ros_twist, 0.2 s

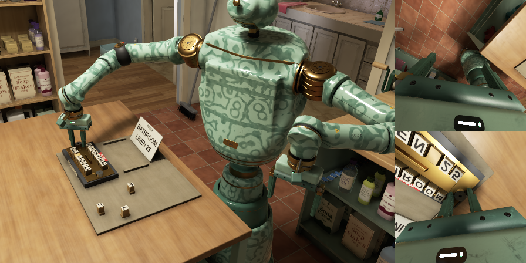R 415 -535 52, 0 0 -100, 52 -85 0, 32. L 395 322 182, 0 0 -100, 0 -100 0, 110. Base. Camera 1166 506 799, -73 -47 -49, -56 83 4

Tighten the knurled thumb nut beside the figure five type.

right_twist: {linear: {x: 0.002, y: 0.001, z: 0.000}, angular: {x: 0.01, y: 0.00, z: 2.23}}
right_gripper: {position: 0.032}
left_twist: {linear: {x: 0.000, y: 0.000, z: 0.000}, angular: {x: 0.00, y: 0.00, z: 0.00}}
left_gripper: {position: 0.110}
cmd_vel: {linear: {x: 0.000, y: 0.000}, angular: {z: 0.00}}
